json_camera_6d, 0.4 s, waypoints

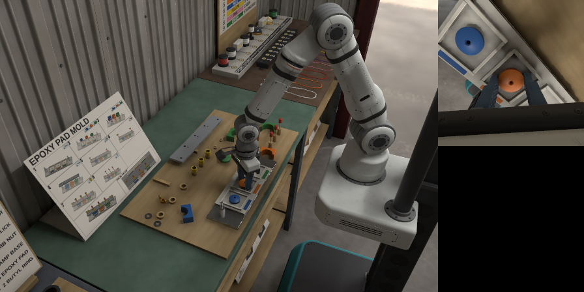R 87 120 1348, 1 78 63, -43 -56 71, 40. Base. Camera 986, 0 -78 -63
{"arm": {"position": [0.087, 0.120, 1.348], "rotation": [-0.903, 0.278, -0.327, -0.429, -0.562, 0.707], "gripper": 0.040}, "base": [0.000, 0.000, 0.000]}

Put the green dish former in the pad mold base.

{"arm": {"position": [0.087, 0.121, 1.348], "rotation": [-0.903, 0.278, -0.327, -0.429, -0.562, 0.707], "gripper": 0.055}, "base": [0.000, 0.000, 0.000]}
